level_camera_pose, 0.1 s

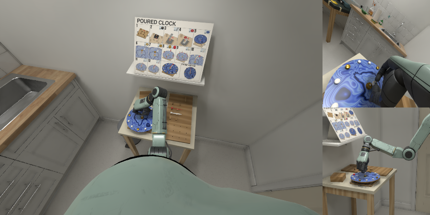R -140 749 508, -3 100 5, -99 -4 13, 3, tips 22 39 129, 25 69 131, 8 53 80, -13 50 71. Base. Head -17 53. Camera 822, 0 80 61, 100 0 0
R465687377497600505401496513003t500500500i500500500m500500500r500500500 B500500500 E500500

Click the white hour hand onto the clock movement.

R465688376498600508400498504000t500504499i501497498r500500499
